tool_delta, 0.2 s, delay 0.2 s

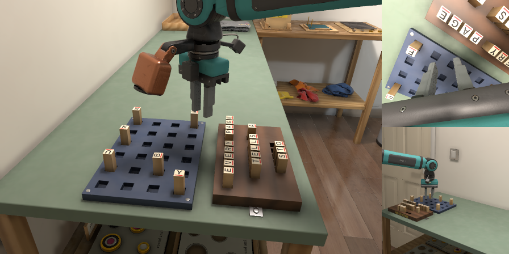R 27 288 605, 1 100 -1, 63 -1 -78, 30. Camera 371, 0 49 87, 100 -1 0

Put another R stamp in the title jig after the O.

R445378500501499566500
